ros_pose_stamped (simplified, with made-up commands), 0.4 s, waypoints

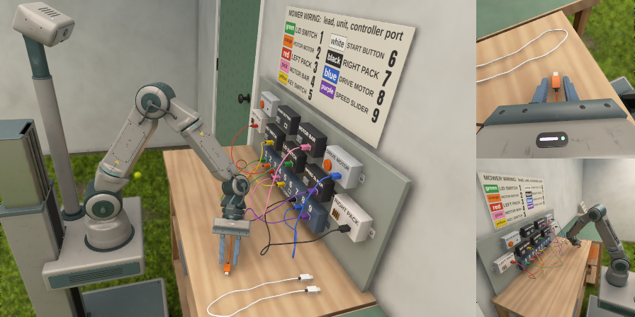R 411 -284 852, -24 -62 -74, -94 34 1, 30. Base. Camera 196 -908 1562, 29 83 -48, 95 -29 7
pose: {position: {x: 0.4110, y: -0.2844, z: 0.8521}, orientation: {x: 0.536, y: -0.764, z: 0.201, w: 0.296}}
gripper: {position: 0.0299}
base: {forward: 0.0000, left: 0.0000, turn_left: 0.000}

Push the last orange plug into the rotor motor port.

pose: {position: {x: 0.4115, y: -0.2841, z: 0.8400}, orientation: {x: 0.541, y: -0.762, z: 0.202, w: 0.294}}
